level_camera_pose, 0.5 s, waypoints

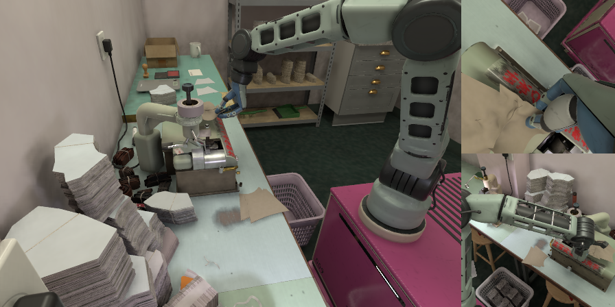R -27 358 785, -77 62 -15, 61 79 11, 0, tips 12 32 106, 18 41 105, 3 40 106, -10 38 102, -23 40 92. Camera 538, 1 55 84, 100 -1 0
R493589446423562485561579511000t500500500i500500500m500500500r500500500l500500500

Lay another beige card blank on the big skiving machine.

R478596446425565486563576512000t502517494i499492497m501495497l500501500
